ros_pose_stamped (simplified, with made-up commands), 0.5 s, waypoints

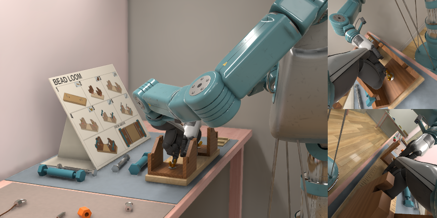R 384 -7 15, 1 5 -100, -1 100 5, 11, tips 17 29 105, 17 65 108, 6 44 74. L 399 100 51, 0 0 -100, 13 99 0, 0, tips 22 -44 81, 17 -50 125, 6 -44 74. Base. Camera -91 1437 471, 36 -92 -19, -93 -36 0
right_pose: {position: {x: 0.3844, y: -0.0067, z: 0.0151}, orientation: {x: -0.007, y: 1.000, z: 0.025, w: 0.005}}
right_gripper: {position: 0.0109}
right_thumb: {thumb_x: 0.0172, thumb_y: 0.0286, thumb_z: 0.1054}
right_index: {index_x: 0.0175, index_y: 0.0652, index_z: 0.1075}
right_middle: {middle_x: 0.0061, middle_y: 0.0437, middle_z: 0.0738}
left_pose: {position: {x: 0.3989, y: 0.1003, z: 0.0512}, orientation: {x: -0.064, y: -0.998, z: 0.001, w: 0.000}}
left_gripper: {position: 0.0000}
left_thumb: {thumb_x: 0.0215, thumb_y: -0.0442, thumb_z: 0.0808}
left_index: {index_x: 0.0168, index_y: -0.0504, index_z: 0.1253}
left_middle: {middle_x: 0.0060, middle_y: -0.0436, middle_z: 0.0743}
base: {forward: 0.0000, left: 0.0000, turn_left: 0.000}

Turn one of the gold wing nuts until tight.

right_pose: {position: {x: 0.3827, y: -0.0085, z: 0.0029}, orientation: {x: -0.008, y: 1.000, z: 0.024, w: 0.001}}
right_gripper: {position: 0.0189}
right_thumb: {thumb_x: 0.0184, thumb_y: 0.0226, thumb_z: 0.1108}
right_index: {index_x: 0.0165, index_y: 0.0692, index_z: 0.1096}
right_middle: {middle_x: 0.0058, middle_y: 0.0438, middle_z: 0.0736}
left_pose: {position: {x: 0.3824, y: 0.1131, z: 0.0514}, orientation: {x: -0.063, y: -0.998, z: 0.002, w: 0.001}}
left_thumb: {thumb_x: 0.0215, thumb_y: -0.0441, thumb_z: 0.0807}
left_index: {index_x: 0.0174, index_y: -0.0463, index_z: 0.1235}
left_middle: {middle_x: 0.0060, middle_y: -0.0436, middle_z: 0.0742}
base: {forward: -0.0001, left: -0.0001, turn_left: 0.000}
